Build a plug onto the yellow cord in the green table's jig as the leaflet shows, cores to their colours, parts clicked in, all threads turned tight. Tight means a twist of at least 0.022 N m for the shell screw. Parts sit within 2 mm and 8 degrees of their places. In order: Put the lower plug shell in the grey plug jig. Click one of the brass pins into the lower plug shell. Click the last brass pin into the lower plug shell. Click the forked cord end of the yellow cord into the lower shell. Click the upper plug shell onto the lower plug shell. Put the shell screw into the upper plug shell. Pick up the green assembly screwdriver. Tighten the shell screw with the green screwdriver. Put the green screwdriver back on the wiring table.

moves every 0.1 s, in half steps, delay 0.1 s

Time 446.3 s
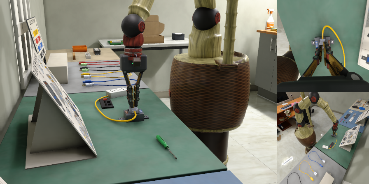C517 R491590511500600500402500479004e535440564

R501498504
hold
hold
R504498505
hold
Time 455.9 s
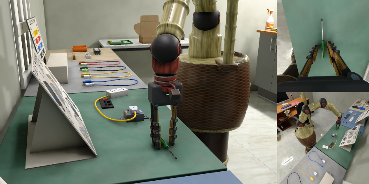C517 R516602454500600500404500470036e545464531

R501496502
hold
hold
hold
hold
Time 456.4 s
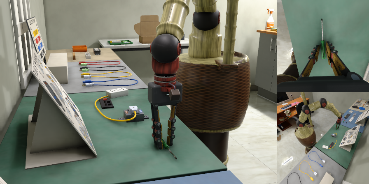C517 R516602454500600500404500470018e545464531

hold
hold
R503496501498500501493
hold
hold
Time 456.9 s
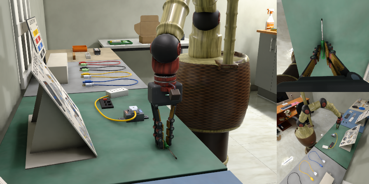C517 R516602454500600499404500470017e545464531

R501496504
R501496504500502500504
hold
R503496501500500500500
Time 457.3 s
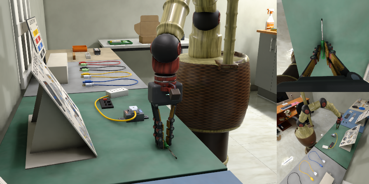C517 R516602454500600499404500471016e545464531

hold
hold
hold
R501490504
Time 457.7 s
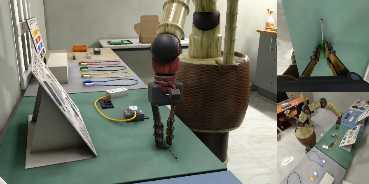C517 R516602454500600499404500471016e545464531

R501484504
R497470510503500501500
R494460519
R487442534505502502500
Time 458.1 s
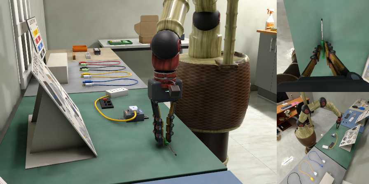C517 R515598455500600500404500471016e545462532

R482432551509502501500
R475424566511502502500
R471428578516502503500
R466440589517502505500
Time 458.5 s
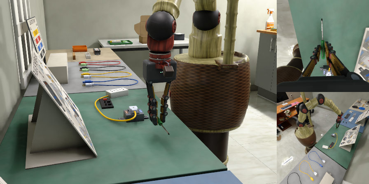C517 R511585466499600505404500472016e545453539

R461456594517502505500
R458474602517502505500
R455486607518502504500
R456494609517502505500
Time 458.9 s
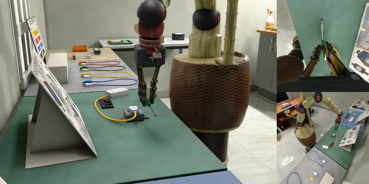C517 R502577486496599516404500474016e544444548

R454496610517502505500
R455498612517500505500
R455498613517500505500
R455496612517502505500
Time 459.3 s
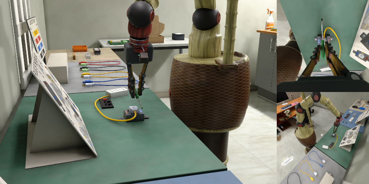C517 R493577508494596526403501474016e540440556

R457496611517502505500
R457502606517502505500
R460510597515502505500
R470522577512502504500
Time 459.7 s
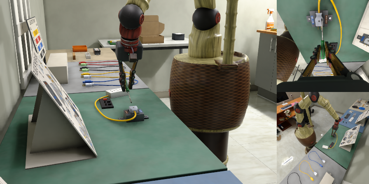C517 R483578530492593536403500476016e536438563

R479534554510500503500
R489542527
R496542508503500503500
R502532499
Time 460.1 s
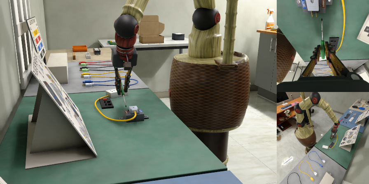C517 R479585539491591541403500477016e532442563

R504522499
hold
hold
R501496502
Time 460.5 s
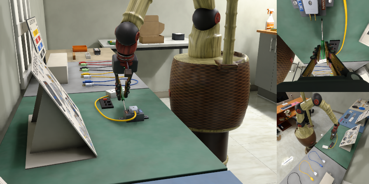C517 R479590538490591541403500477016e530445561

hold
R503498501
R503500497
R504504492
R505502485497500499500
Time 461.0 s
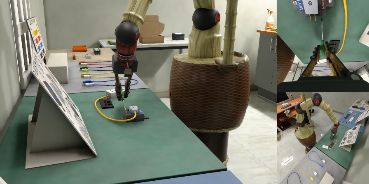C517 R479590538490591541403500477016e530445560

R506496481493500498500
R507480478486500496500
R510466473479500495500
R509456467475500494500
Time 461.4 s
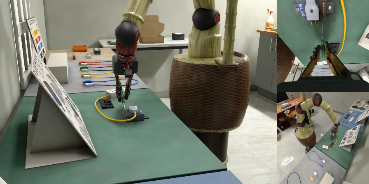C517 R480590534491592538403500477017e530445560

R510460462475500494500
R511466458475500494500
R512472455474500492500
R514480450472500493500
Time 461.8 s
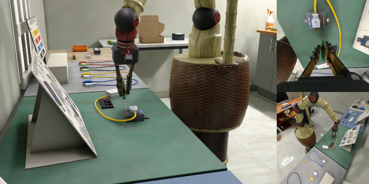C517 R482582527495598522403500476017e534438567

R515488452472502493500
R515496459476500494500
R511500473483500495500
R508504487490500497490
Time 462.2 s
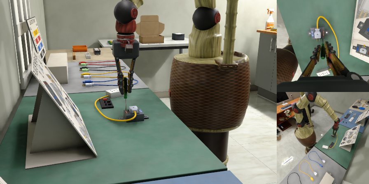C517 R484578517499600504403500477017e536435570

hold
hold
hold
hold
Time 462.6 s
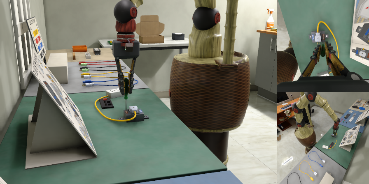C517 R485578515499600500403500477016e536435570

hold
hold
R504492505
R504480505
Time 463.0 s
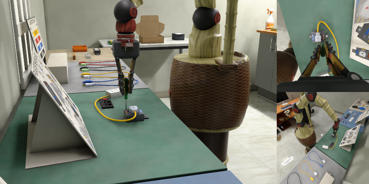C517 R485578515499600500403500477016e536435570

R503456503500498500500
R503440503500492500500
R505440502500474500500
R507452502502452499500
